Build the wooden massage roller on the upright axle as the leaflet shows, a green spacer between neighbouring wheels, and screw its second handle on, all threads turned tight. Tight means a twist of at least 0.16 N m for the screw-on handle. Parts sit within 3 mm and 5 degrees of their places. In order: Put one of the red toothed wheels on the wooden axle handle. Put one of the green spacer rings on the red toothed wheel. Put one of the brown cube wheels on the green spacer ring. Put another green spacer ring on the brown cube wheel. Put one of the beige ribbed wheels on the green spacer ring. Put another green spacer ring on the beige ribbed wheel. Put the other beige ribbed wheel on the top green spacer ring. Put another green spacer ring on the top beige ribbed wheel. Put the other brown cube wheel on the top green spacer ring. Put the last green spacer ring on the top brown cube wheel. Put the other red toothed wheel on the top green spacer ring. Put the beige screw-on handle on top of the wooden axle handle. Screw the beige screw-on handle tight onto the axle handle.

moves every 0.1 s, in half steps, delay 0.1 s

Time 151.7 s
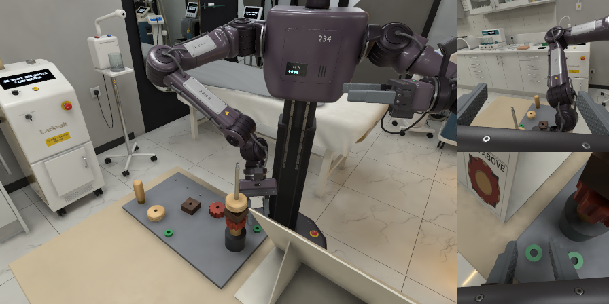C533 R519653390505583445401500490038e451555449 L556550385405507530530521593110e673567423

hold
R499512502
R500524500
R499528502
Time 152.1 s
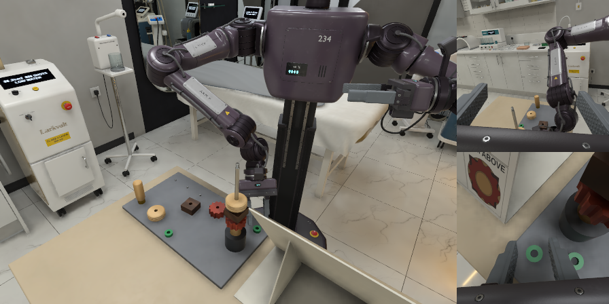C533 R519654389505583445400500490038e451556448 L556550385405507530530521593110e673567423

R499522502500500500462
R499514502
R499506502
R499502502
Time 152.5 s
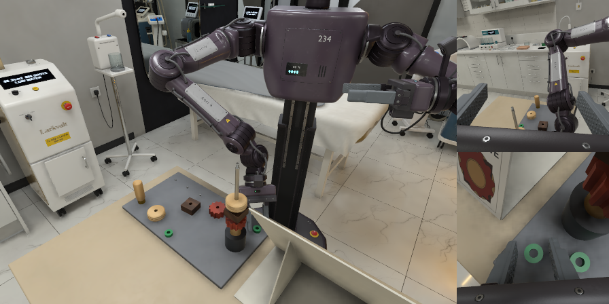C533 R519660389505583445400500490034e452558447 L556550385405507530530521593110e673567423

hold
hold
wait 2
R499476504
R499450504
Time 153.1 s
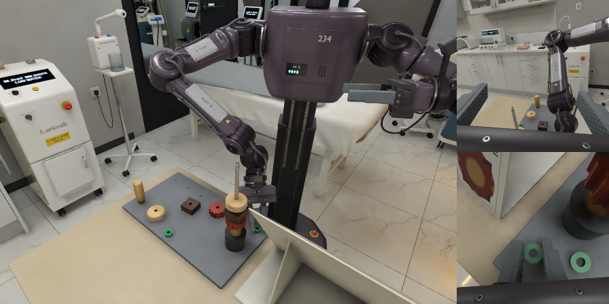C533 R519660389505583445400500490021e452558447 L556550385405507530530521593110e673567423

R497426503500502500500e488464507
R495410503500504500500e488458507
R495400505500506500500e490456507
R493396504500506500500e492454508
